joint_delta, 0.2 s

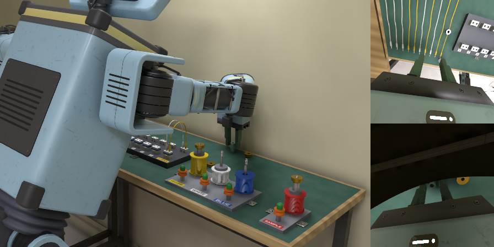R joints 107 7 -90 52 -102 78 -134, 650 -65 30, 11 1 -99, 1 -100 -1, 32. L joints 132 82 -100 132 94 -92 50, 360 365 161, -1 0 -100, 0 -100 0, 39. Torso joints 395. Base. Camera -641 -1011 605, 70 64 -30, 68 -73 3

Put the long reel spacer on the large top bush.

R500500500500500500500468
